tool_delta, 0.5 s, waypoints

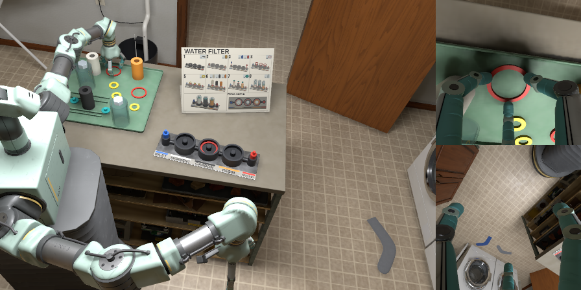R 120 1000 411, 0 100 0, -6 0 100, 142, tips 0 -82 147, 71 41 147, -71 41 147. L -400 1298 1497, 0 100 0, 86 0 52, 58, tips 0 36 147, 32 -19 147, -33 -19 147. Base. Camera 1321, 7 78 63, 100 -9 0

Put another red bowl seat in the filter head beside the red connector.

R500500500500501500500 L500500484501500501484t500489497i486508496m513507496 B500500500
